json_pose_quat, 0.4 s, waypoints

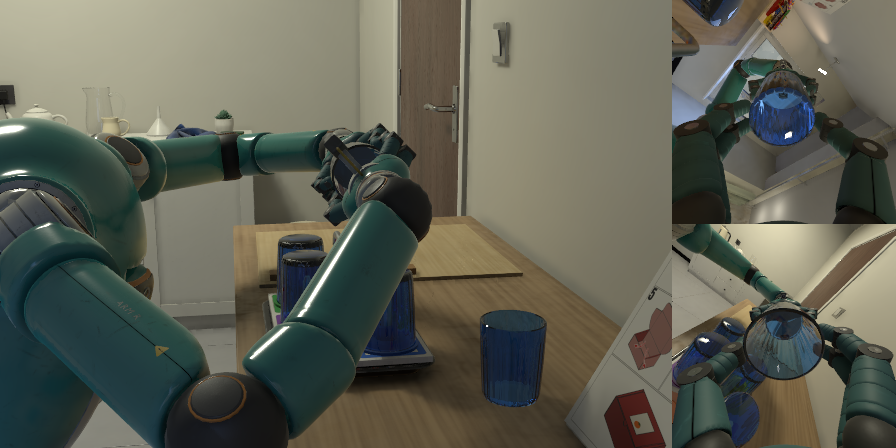R 457 -43 260, 1 100 0, 71 -1 70, 69, tips 0 -44 145, 12 42 147, -12 41 147. L 461 37 260, -4 -100 5, 71 1 71, 65, tips 0 40 146, 12 -43 147, -12 -41 147. Base. Camera 296 -1071 436, 12 97 -22, 99 -12 -1
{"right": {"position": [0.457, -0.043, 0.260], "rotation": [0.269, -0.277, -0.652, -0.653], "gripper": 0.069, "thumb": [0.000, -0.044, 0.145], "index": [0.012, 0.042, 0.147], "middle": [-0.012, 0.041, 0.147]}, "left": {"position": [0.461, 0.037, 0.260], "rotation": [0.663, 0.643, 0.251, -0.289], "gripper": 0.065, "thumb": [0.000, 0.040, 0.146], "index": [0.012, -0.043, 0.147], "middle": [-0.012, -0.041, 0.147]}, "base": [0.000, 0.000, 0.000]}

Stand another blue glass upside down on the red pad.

{"right": {"position": [0.457, -0.042, 0.259], "rotation": [0.269, -0.276, -0.651, -0.654], "gripper": 0.074, "thumb": [0.000, -0.047, 0.146], "index": [0.012, 0.045, 0.147], "middle": [-0.012, 0.044, 0.147]}, "left": {"gripper": 0.047, "thumb": [0.000, 0.014, 0.139], "index": [0.012, -0.021, 0.143], "middle": [-0.012, -0.018, 0.142]}}
